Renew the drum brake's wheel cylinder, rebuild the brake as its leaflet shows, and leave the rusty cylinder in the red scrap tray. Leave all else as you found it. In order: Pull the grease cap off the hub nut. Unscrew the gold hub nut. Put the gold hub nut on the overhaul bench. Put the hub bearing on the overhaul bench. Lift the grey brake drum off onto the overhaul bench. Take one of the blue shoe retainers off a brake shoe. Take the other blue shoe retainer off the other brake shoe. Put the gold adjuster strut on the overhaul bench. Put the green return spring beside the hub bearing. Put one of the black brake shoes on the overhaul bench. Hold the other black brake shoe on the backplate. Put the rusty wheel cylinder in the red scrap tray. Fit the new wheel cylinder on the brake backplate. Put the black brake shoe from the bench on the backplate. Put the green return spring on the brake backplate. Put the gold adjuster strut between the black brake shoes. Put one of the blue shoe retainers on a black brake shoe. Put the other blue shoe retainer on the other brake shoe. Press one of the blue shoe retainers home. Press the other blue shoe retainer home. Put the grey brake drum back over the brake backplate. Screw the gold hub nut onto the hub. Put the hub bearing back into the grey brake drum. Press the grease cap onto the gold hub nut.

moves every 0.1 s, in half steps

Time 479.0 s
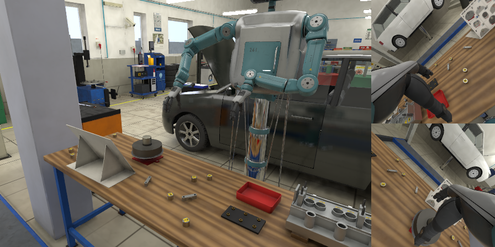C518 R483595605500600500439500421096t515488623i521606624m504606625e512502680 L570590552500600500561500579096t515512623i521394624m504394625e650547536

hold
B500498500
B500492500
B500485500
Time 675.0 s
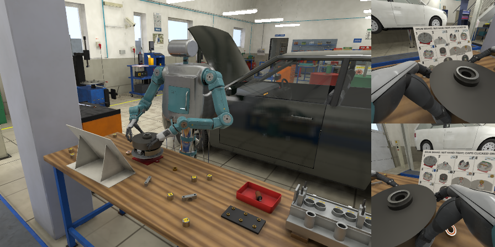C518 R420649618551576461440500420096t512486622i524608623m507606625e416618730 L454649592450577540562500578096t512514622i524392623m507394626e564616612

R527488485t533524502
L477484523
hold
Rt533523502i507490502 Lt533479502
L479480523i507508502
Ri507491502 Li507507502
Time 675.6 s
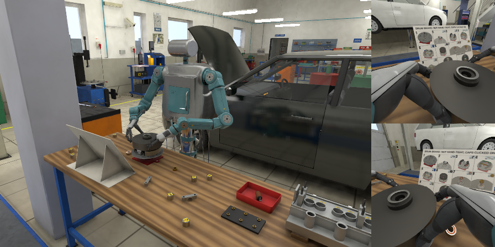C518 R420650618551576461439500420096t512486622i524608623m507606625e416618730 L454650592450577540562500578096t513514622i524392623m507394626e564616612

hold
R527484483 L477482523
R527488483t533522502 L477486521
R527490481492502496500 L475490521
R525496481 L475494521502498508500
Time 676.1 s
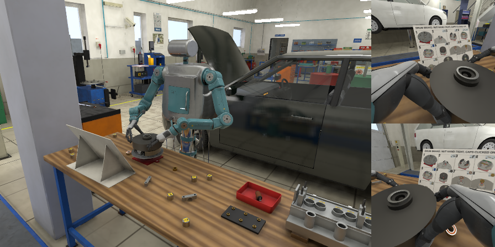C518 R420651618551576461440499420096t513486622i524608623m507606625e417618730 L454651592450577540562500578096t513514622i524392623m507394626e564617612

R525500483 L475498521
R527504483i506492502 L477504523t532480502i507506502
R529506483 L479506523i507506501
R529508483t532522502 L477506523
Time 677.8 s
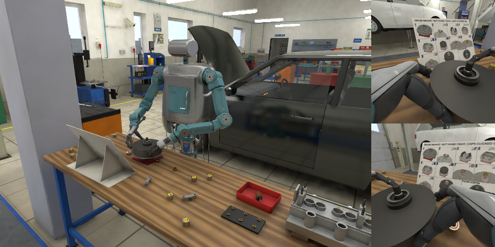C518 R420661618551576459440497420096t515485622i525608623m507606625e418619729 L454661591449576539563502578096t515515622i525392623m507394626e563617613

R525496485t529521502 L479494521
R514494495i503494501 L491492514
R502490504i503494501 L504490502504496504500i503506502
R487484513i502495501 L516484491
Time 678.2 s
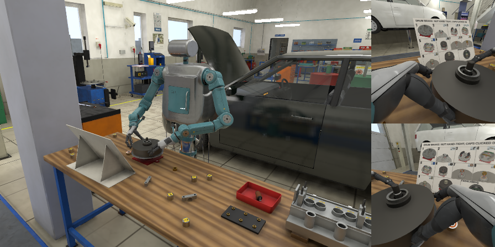C518 R418661620552575459440498420096t525489623i527605625m507606625e417618731 L456660590448576540563502578096t525512623i527395624m507394626e565617612

R477476519t521518501 L523474483t521482502i501504501
R475464515t515514500i500501499 L521462481t516486500i500499499
R478458509500502500500t509509500i498506498 L515456481500498500500t509491500i498495498
R484464505504498504500t492495501i497507498 L515458485496502498500t490507500i497493498
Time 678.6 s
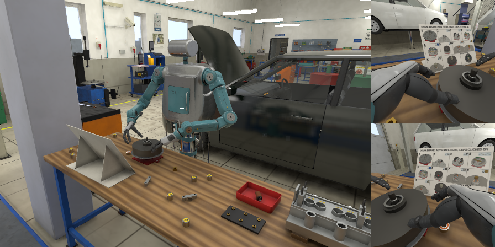C518 R414653623552575458440497420085t543504624i526601626m507606625e413615735 L460653587447575539562503578085t543497624i526400626m507394626e570613610

R488474501508494510500t481486500 L517464487492508496500t475505501i497499499m500504500
R484494497511488521500t479485499 L523480481486516491500t474500500i499506499m500509499
R480514493513484527500t484490498 L529496473483522487500t483493499i499511500m500511500
R480522493515482529500t489495499 L532504467481524487500t493492499i500511500m500512500
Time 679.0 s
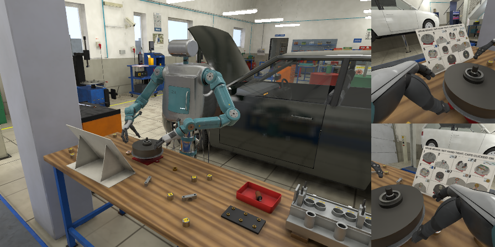C518 R410654623543585469448495415096t520489624i524606624m507606625e409613732 L466650582458583537572506569077t517497625i524407625m506403625e573607603

R484522493515482531500t493504501i500496501m500496500 L533508470479526487500t498490499i500512500m500513500
R486524495515482531500t496511501i500490501m500490500 L533512472479526487500t499488500i500512500m500512500
R486526495515482531500t499516501i500488501m500488500 L531516471479526487500t499489500i500511500m500512500
R486526493517482531500i500488500m500488500 L531520471479524487500t500496500i500505500m500510500
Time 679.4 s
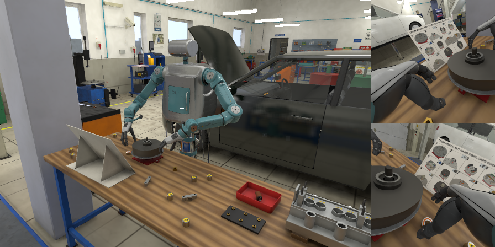C518 R406660622525595484461495408079t515501625i524595626m507596625e406611726 L473653575472592529584509553051t515485624i524420625m506418625e575600597

R486526493515482529500t500509500i500489500m500488500 L531522473479524487500t500498500i500505500m500505500
R488524495515482529500t500501500i500499500m500498500 L529524477479526485500t500501500i500501500m500501500
R490524496513484527500t500502500i499500500m500499500 L527526477479526485500t500496500i500503500m500501500
R494520496511488521500t500504500i500496500m500496500 L525530479479526487500t500498500i500501500m500502500
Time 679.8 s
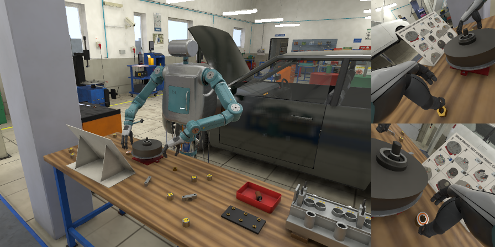C518 R403665621507600496474498404070t515505625i524590626m507590625e405611720 L480659570486597518594507535046t515483624i524423626m506422625e575597594

R496514498507492516500t500503500i500498500m500497500 L523534481479526487500t500497500i500502500
R498508500506494510500t500506500i500497500m500496500 L519534483479524487500t500501500i500501500
R500506500504496506500t500501500i500498500m500498500 L515532487480520489500t500501500
Rt500501500i500499500 L510528492484516491500t500501500
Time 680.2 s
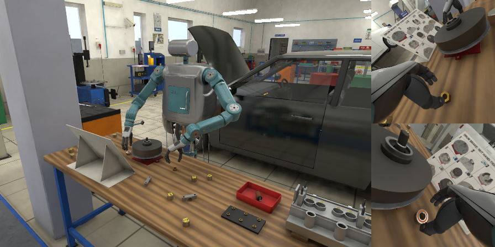C518 R402667621500600500478500403061t515510625i524586626m507586625e405611717 L484666566497600505598502518044t515483624i524424626m506424625e573597593

Rt500499500i500501500 L506522494488512493500
Rt500501500i500500499m500499500 L504514498492508496500
Rt500505500i500498500m500497500 L502508500496506496500i500499500
Rt500508500i500496500m500496500 L500504500
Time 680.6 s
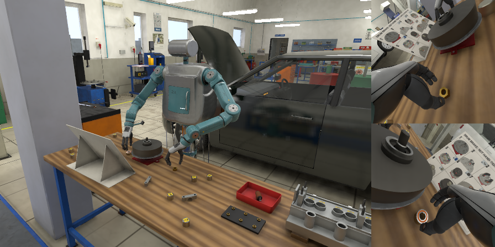C518 R402667621500600500478500403057t515512625i524585625m507584625e405611717 L485669566500600500599500512045t515483624i524424626m506424625e572597593

Rt500499500i500499500m499500500
Rm500502500
Rm500502500
hold
hold
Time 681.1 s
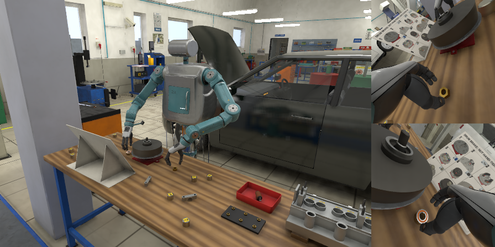C518 R402667621500600500478500403059t515510625i524584625m506584625e405611717 L485669566500600500599500512045t515483624i524423626m506424625e571597593

R500516500 L500516502500504500500
R500532500 L500530504500506502500
R500540498 L500536502500506502500
R500538498t500503500i500497500m500497500 L502534500t500497500i500503500m500503500
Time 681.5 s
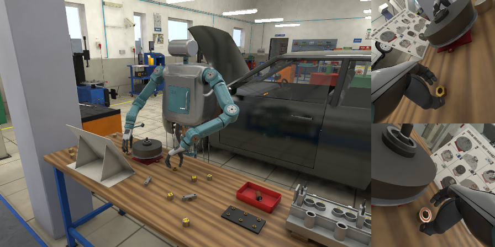C518 R402672621500600500478500403059t515510625i524584625m506584625e407612716 L485674566499600500600501509045t515483624i524423626m506424625e570599593

R500530500t500505500i500495500m500495500 L500528500t500495500i500505500m500505500
R500518502i500495500m500495500 L500518500i500505500m500505500
R500508500t500504500i500495500m500495500 Lt500495500i500505500m500505500
Rt500504500i500495500m500495500 Lt500496500i500505500m500505500
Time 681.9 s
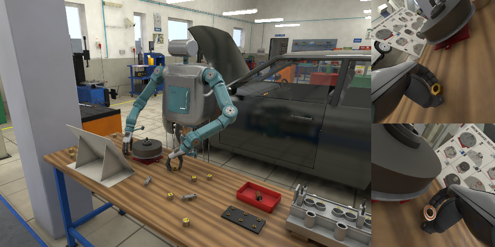C518 R402677621500600500478500403050t515514625i524579625m506579625e408613716 L485678566499600500600501508035t515479624i524429626m506429625e568601594

Ri500495500m500495500 Lt500496500i500505500m500505500
Rt500504500i500495500m500495500 Lt500496500i500505500m500505500
Rt500504500i500495500m500495500 Lt500495500i500506500m500505500
Rt500504500i500496500m500495500 Lt500495500i500506500m500505500
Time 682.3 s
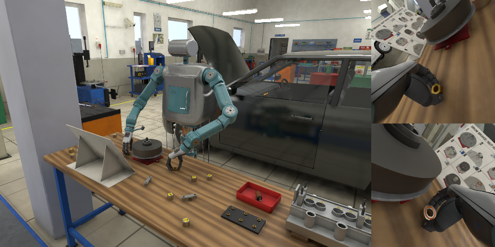C518 R402677621500600500478500403039t516519625i524573625m506573625e408613716 L485678566500600500600501508025t515475625i524435626m506435625e568601594

Rt500505500i500496500m500495500 Lt500499500i500501500m500501500
Rt500501500i500496500m500495500 Lt500493498i500503499m500502499
Rt500504499i500499500m500498499 Lt501487497i499505498m500505498
R500490502t500510498i499497499m500497498 Lt501483495i499508497m500507497
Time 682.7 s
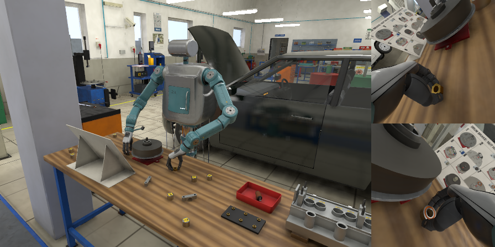C518 R402677621500600500478500403036t515519625i524570625m506569626e408613716 L485678566500600500600500508023t515474624i524436626m506436625e568601594

R500476502t501516497i499495499m500495498
R502454498t501515497m500494498 Lt502483496i499509498m499508497
R504436496i500493499m500493498
R510416494i499492498m500492498 Lt502490498i498507498m500504499
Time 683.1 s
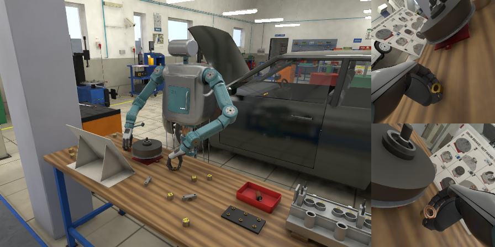C518 R403668621500600500478500403033t516522624i524571626m506570625e406611717 L485678566499600500600501508020t515471624i525436626m506438625e568601594

R518404491 Li498508498
R529400487e479480483
R539404484
R549410478
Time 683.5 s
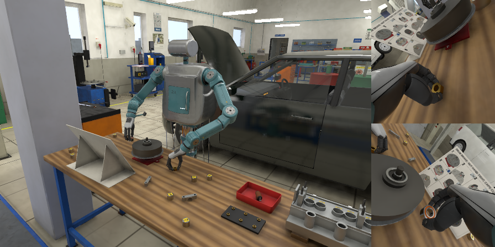C518 R409648619499600500478500403033t516522624i523570625m507569625e402608714 L485678566499600500600501508020t515472624i524436626m506438625e568601594

R559416475
R572428469
R580446466
R584474462
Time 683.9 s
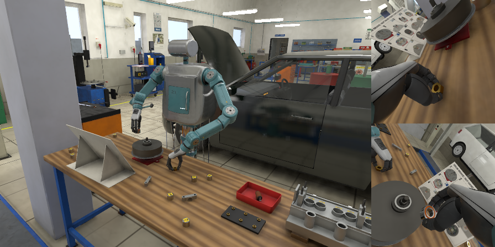C518 R423632612500600500478500403033t516521624i523570625m507569625e405607701 L485678566499600500600501508020t515472624i524436626m506438625e568601594

R582498464
R561518473
R539530484
R520530493
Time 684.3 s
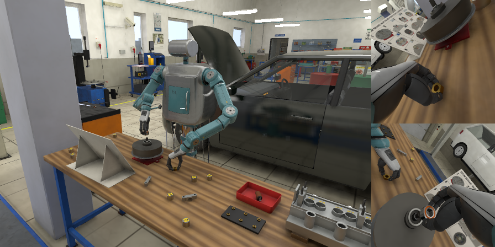C518 R436635606500600500478500403033t516521624i523570625m507569625e413610693 L485678566499600500600501508020t515472624i524436626m506438625e568601594

R508520498
R502510500
hold
hold
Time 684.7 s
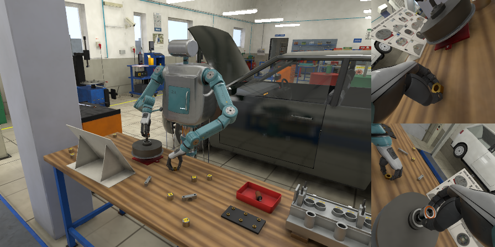C518 R438638606500600500478500403033t516521624i523570625m507569625e414611694 L485678566499600500600501508020t515472624i524436626m506438625e568601594

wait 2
R500500498500500498500
R498502498
R498508498
R500514500
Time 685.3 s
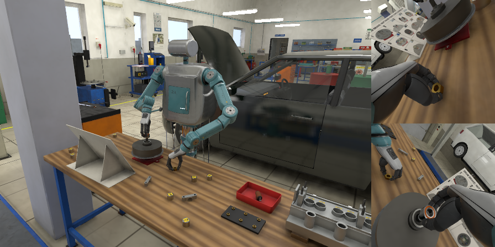C518 R437639606501600500478500403033t516521624i523570625m507569625e414611694 L485678566499600500600501508020t515472624i524436626m506438625e568601594

R500518500
R500520500 Lt503489497i498509497m500503499
R500522500
R500520500
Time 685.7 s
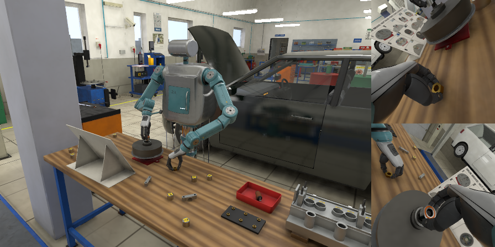C518 R437643606501600500478500403033t516521624i523570625m507569625e415612695 L485678566499600500600501508020t516472624i524436626m506438625e568601594

R500518500
R500518502
R500516500
R500512500i500494499
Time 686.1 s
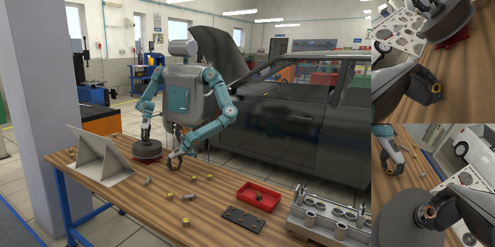C518 R437647606501600500478500403033t516521624i523570625m507569625e416613696 L485678566499600500600501508020t516472624i524436626m506438625e568601594

R500508500
R500506500
hold
hold
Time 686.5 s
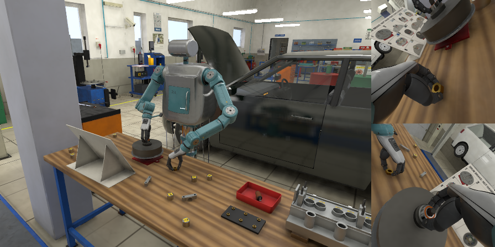C518 R437648606500600500478500403033t516521624i524570625m507569625e416613697 L485678566499600500600501508020t516472624i524436626m506438625e568601594

R500504500
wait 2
Rt500507499i500497499m500497499 L500490500
R500500500t500501500i500500501m500499500 L500476502t501489497m500502499
Rt500499500i500501500m500501500 L494458504500496500500
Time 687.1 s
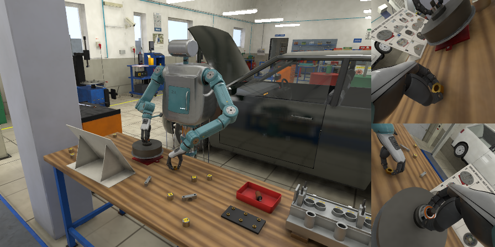C518 R437648606500600500478500403034t515520625i524570625m507569625e416613697 L485676566499600500600501508020t516472624i524436626m506438625e569600594

Rt500499500i500502500m500502500 L488440509500490500500
Rt500498500i500502500m500503500 L475424519500486500500
R500496500t500498500i500503500m500504500 L465416528500484500500t501488497
R500478500t500492500i500508500m500512500e490490492 L454418538500482500500t501487496i499510497m500503499
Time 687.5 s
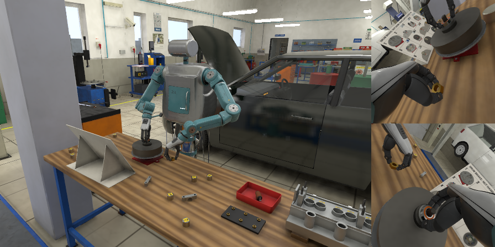C518 R437648606500600500478500403039t515518625i524573626m507571625e416613696 L480661570500600499599500517020t515472624i524436626m506438625e572597593

R500456504t500494500i500509500 L446424546502482500500t502485496m500504499
R499438522500508500500m500507500 L437434553502482500500i498511497
R498434546500518500500t500501500i499501500m500500501 L431442557500482500500
R497454574500524500500t500496500i499505500m500504501 L429450559500480500500e430524503
